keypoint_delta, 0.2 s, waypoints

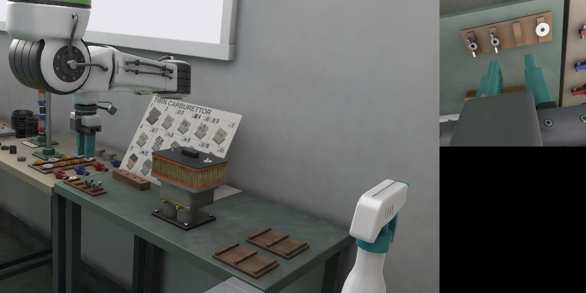R -387 392 1357, 1 100 0, -77 1 64, 30. Base. Camera 1306, 2 24 97, 100 -8 0

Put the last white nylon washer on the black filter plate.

R466528519500501502498500501 B500500500
